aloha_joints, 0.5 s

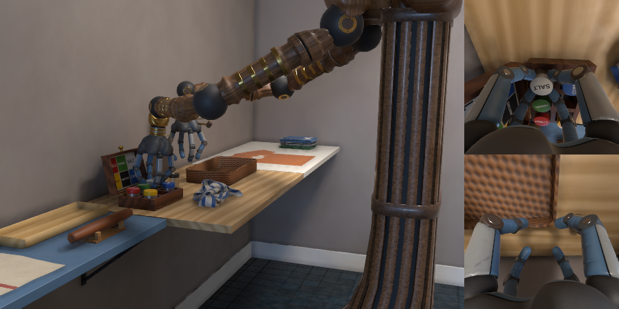R joints 31 61 -76 67 58 -90 -12, 817 -225 111, 0 0 -100, 72 69 0, 79, tips 0 -50 179, 49 0 178, 0 49 179, -49 0 178. L joints 26 58 -82 72 53 -82 89, 799 105 65, 12 0 -99, -72 -69 -8, 42, tips 0 31 178, 30 0 178, 0 -31 178, -32 1 178. Torso joints 464. Base. Camera -209 1913 494, 35 -92 -16, -93 -36 1
[0.453, 1.020, -1.436, 1.262, 0.921, -1.432, 1.560, 0.22, 0.000, 0.031, 0.178, 0.030, 0.000, 0.178, 0.000, -0.031, 0.178, -0.032, 0.001, 0.178, 0.543, 1.068, -1.319, 1.167, 1.009, -1.579, -0.208, 0.41, 0.000, -0.050, 0.179, 0.049, 0.000, 0.178, 0.000, 0.049, 0.179, -0.049, 0.000, 0.178, 0.464, 0.000, 0.000, 0.000]

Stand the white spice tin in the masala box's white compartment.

[0.453, 1.014, -1.437, 1.257, 0.916, -1.424, 1.557, 0.24, 0.000, 0.033, 0.178, 0.033, 0.000, 0.178, 0.000, -0.033, 0.178, -0.034, 0.001, 0.178, 0.543, 1.068, -1.319, 1.167, 1.009, -1.579, -0.208, 0.41, 0.000, -0.049, 0.179, 0.049, 0.000, 0.178, 0.000, 0.049, 0.179, -0.049, 0.000, 0.178, 0.464, 0.000, 0.000, 0.000]
